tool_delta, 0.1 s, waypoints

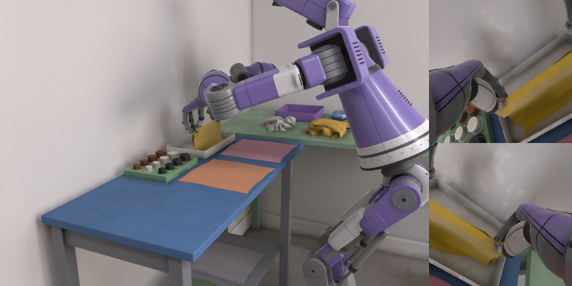R -2 379 1708, 0 100 0, -91 0 40, 1, tips 16 38 123, 21 53 126, 4 55 125, -12 49 122. L -84 381 1539, 0 100 0, 88 0 -48, 0, tips 15 -43 123, 22 -54 126, 4 -57 124, -12 -51 122. Base. Camera 484, -1 27 96, 100 2 0

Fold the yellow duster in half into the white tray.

R500514515500500500499t500511496i499492497m499497499r500501500 L499485514500500501500t501492497i498511496m500500500r500499500 B500500500
